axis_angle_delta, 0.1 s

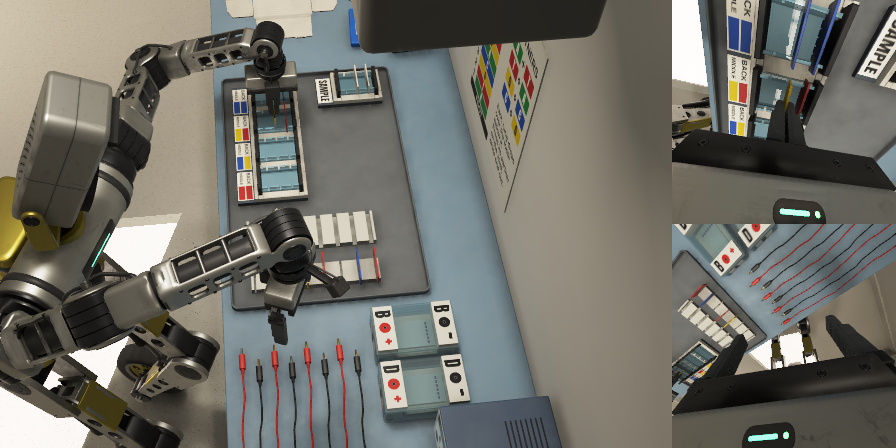R 490 -44 332, 0 0 -100, 0 -100 0, 110. L 236 556 83, 0 0 -100, 92 39 0, 2. Base. Camera 748 -671 1559, -16 54 -83, 96 29 0

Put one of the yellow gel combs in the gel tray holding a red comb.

right position: 0.0 0.0 0.0
left position: 0.0 0.0 -1.2; rotation: -0.08 -0.99 -0.09 0.1; gripper: 0.0
base: 0.0 0.0 0.0
